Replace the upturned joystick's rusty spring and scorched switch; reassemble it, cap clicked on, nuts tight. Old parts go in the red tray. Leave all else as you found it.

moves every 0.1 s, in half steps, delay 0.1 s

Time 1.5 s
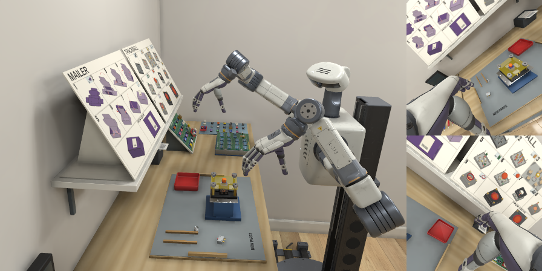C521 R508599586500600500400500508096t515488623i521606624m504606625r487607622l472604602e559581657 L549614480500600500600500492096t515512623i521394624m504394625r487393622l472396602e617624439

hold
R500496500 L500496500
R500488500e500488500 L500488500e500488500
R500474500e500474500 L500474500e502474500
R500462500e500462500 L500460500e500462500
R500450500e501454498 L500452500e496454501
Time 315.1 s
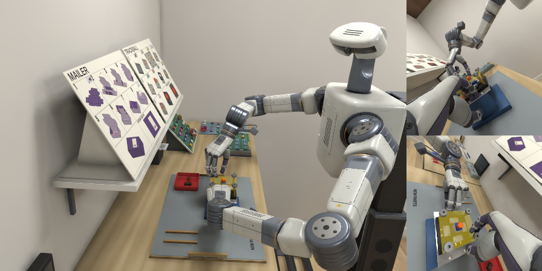C521 R516645536500600500426499433030t515527624i524567625m508576627r490540566l479539559e563606631 L520660503502580559495559420027t515474624i524432625m506431626r490460566l478461559e571617402

R461504516i498492499m499490497
R460504481i498487498m500499500e472494470 Lm499514496
R469502456i499495499m501502501
R485502454i500499500
R503502464i500502500 Lm500511498
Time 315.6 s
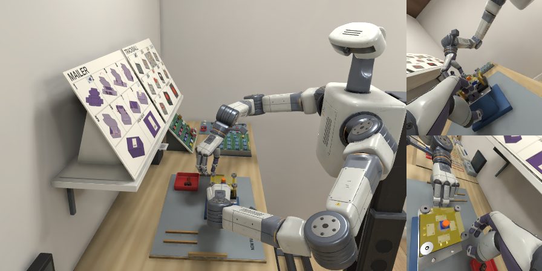C521 R508645537500600500425500433023t515527624i523565625m506565625r490540566l479539559e560605628 L520660504503581559494559420026t515474624i524432625m506433625r490460566l478461559e571617402

R517502469m500501500
R521502462t506504500i500501500
R526502463t510506500
R539502482t514512500
R542502512t507512499 Lm499509498
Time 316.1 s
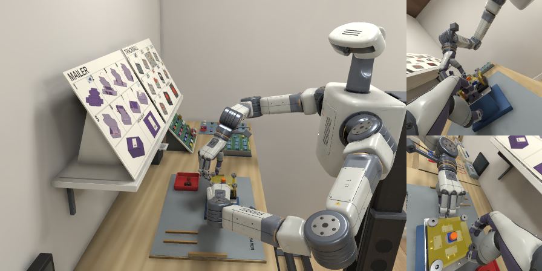C521 R512645529500600500426500433033t512519625i524567625m507567625r490540566l479539559e557606623 L520660504502581559494559419026t515474624i524432625m506434625r490460566l478461559e571617402

R531502535t500502500
R511502543t497499500
R485502539t497498500
R468502539 Lm500511498
R461504551t499499500m498493498
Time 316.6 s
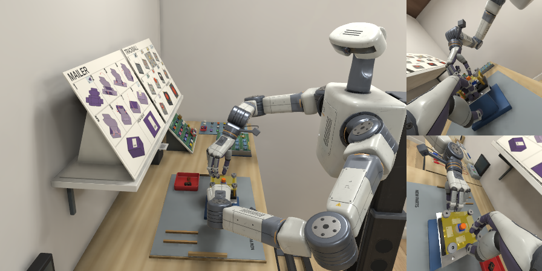C521 R518645535500600499426499433027t516528624i524567625m508573627r490540566l479539559e562607630 L520660503502581559495559419027t515474624i524432625m505432625r490460566l478461559e571617402

R465506542m497488497e510488516 Lm501514497
R459506516i498492499m499490497
R460504481i498488499m500498500 Lm500514497
R469500458m501502501
R485502454i500499500 Lm499511498
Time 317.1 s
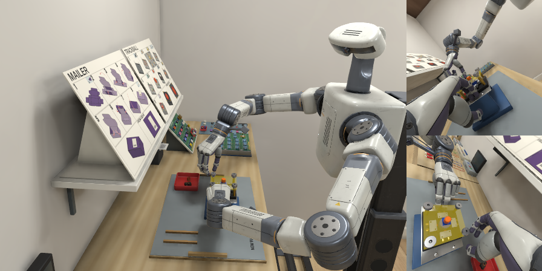C521 R509645540500600500425500433023t515527624i524566625m506564624r490540566l479539559e562605630 L520660504502581559495559419026t515474624i524432625m507434625r490460566l478461559e571617402

R505502462i500501500
R519502469i500502500
R521502462t506504500 Lm499512497
R526502463t511506500
R539502482t514512500
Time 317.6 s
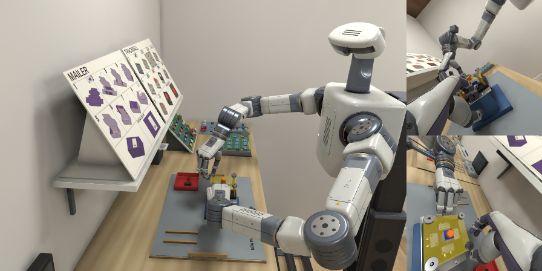C521 R510645531500600500425500434034t505518624i524567625m507567625r490540566l479539559e558606624 L520660504503581559495559419026t515474624i524432625m507435624r490460566l478461559e571617402

R542502512t509513498 Lm499509498
R531502535t501502500
R511502543t497498500
R487502538e519488528
R468504539m499497499 Lm500512498
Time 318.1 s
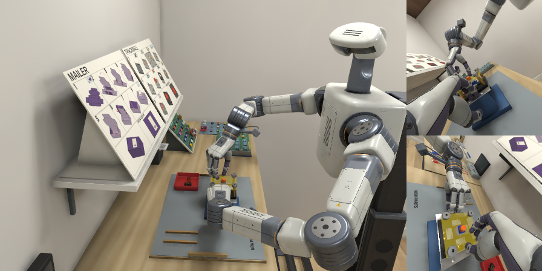C521 R519645534500600499426499433025t517528624i524567625m507569626r490540566l479539559e562607629 L520660503503581559494559419027t515474624i524432625m505432625r490460566l478461559e571617402

R461504549m498493498
R468506539m497488497
R475504500i498496499m498487496 Lm500514496
R486504466502488500500i496488498m499495498e472492472 Lm500514496
R494504467502452500500i498489498m500501500e480482484 Lm500513497
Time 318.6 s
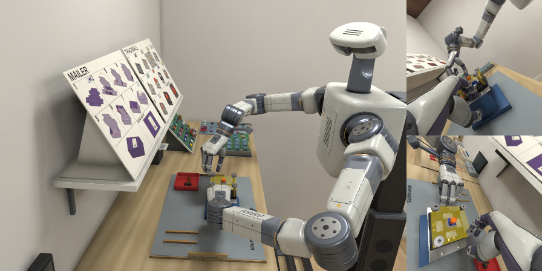C521 R513645539500600500426500433030t515527624i526577627m506567625r490540566l479539559e563605631 L520660503503581559495559420027t515474624i524432625m506431626r490460566l478461559e571617402

R496502484500428500500m501503501e491482496 Lm500512498
R495500497498444500500i500501500 Lm500512498
Rm500501501
hold
hold
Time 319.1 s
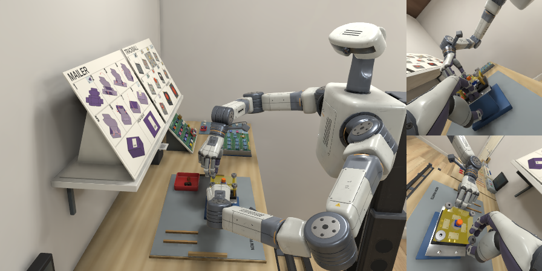C521 R512645535500600500457500410024t515527624i523565625m507566625r490540566l479539559e560602629 L520660503503581559495559420027t515474624i524432625m507432625r490460566l478461559e571617402

Rt500504500i501497500m500496500
R496502501t500505500m500495500
R496502501i500497500m500495500
Rt500499500i500497501m500495500
R496502499500498500500i500497501m500495500
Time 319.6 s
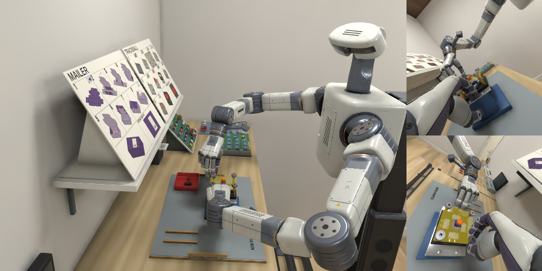C521 R512645535500600500457500410018t516530624i524563625m506562625r490540566l479539559e560602629 L520660503502581559495559420027t515474624i524432625m507433625r490460566l478461559e571617402

Ri500495500m500499500
Ri500493500
Ri500494500
Rt500503499i499498499m500498499
Rt500509498i498497498m500495498r500501498l500501499
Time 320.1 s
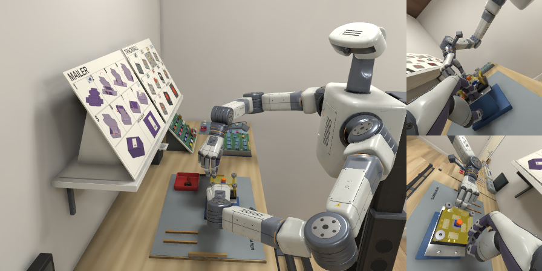C521 R512645534500600500458500409016t515528624i524558626m506560626r490540566l479539559e560602629 L520660503503581559495559420027t515474624i524432625m507432626r490460566l478461559e571617402

R498502500500504498500t500511498i498496498m500494498r500500497l501500497 Lm499513496
R498502500500530498500t501511498i499494498r500500497l501500497
R499502502502558500500t501512496i499493497m500494497r500500497l501500497
R498502500502574500500t502514496i499492497m499492496r500500497
R496502501500580500500m499490496r500500497l500500498
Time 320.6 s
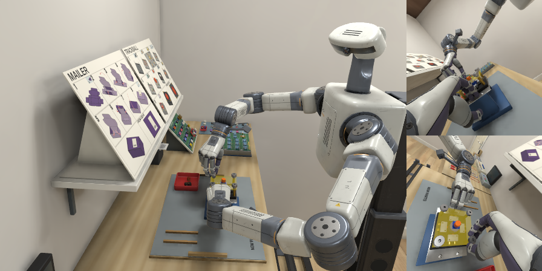C521 R512646535500600500440500420012t514531624i524557625m507560626r490540562l479539556e560602629 L520660503503581559495559420027t515474624i524432625m506433625r490460566l478461559e571617402

R496502501500580500500t503511497r500500497l500500498
R496502501500582500500t505512497i498494498l500501498
R496502501500580500500t506514496i498493497m500489495r500501498l500501498
R498502500500576500500t507516495i497491497m500489495l500501498e470510446 Lm499512497
R497502503502552500500t506518494i497491497m499487494r499501498
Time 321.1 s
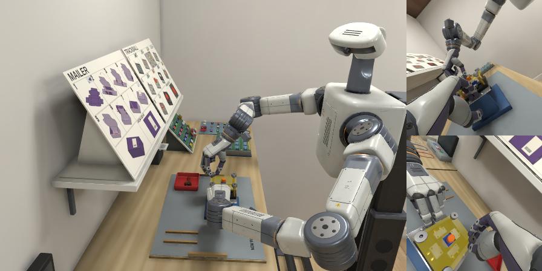C521 R512646534500600499402500479011t513532624i524556625m506560626r491540558l479540553e556607621 L520660503503581559495559420027t515474624i524432625m506432625r490460566l478461559e571617402

Rl500501499
Rr500501499 Lm500513497
Rr500502499l500501499
R499502502
R498502500500500500500
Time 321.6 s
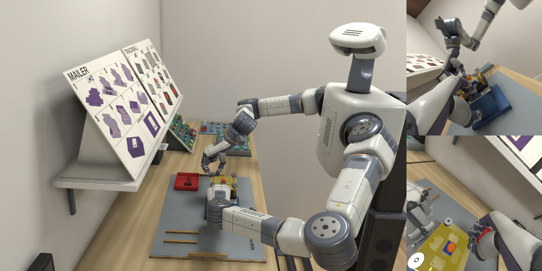C521 R512646534499600500400499502011t513532624i523557625m505559626r490542556l478542551e553607616 L520660503503581559494559420027t515474624i524432625m506432625r490460566l478461559e571617402

hold
Lm500514497
hold
R498502500500500500500
hold
Rt507519493m500487493
